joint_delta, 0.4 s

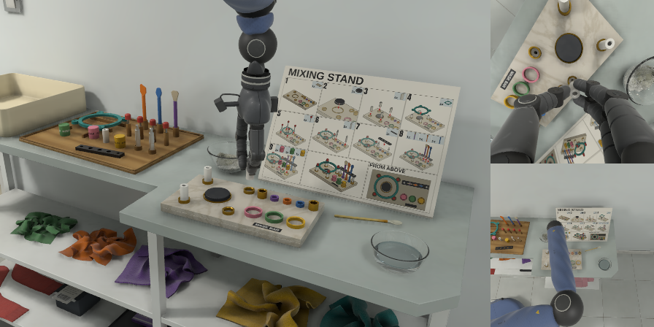R joints 105 51 -120 94 -68 9 73, 801 -420 97, 3 5 -100, 50 86 6, 3, tips 0 -14 177, 15 11 178, -15 12 178. Torso joints 743. Base. Camera 133 -1137 518, 62 68 -40, 75 -66 3

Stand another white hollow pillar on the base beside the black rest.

R484505503498517496495498t500512495i500493497m500489495 B500500500
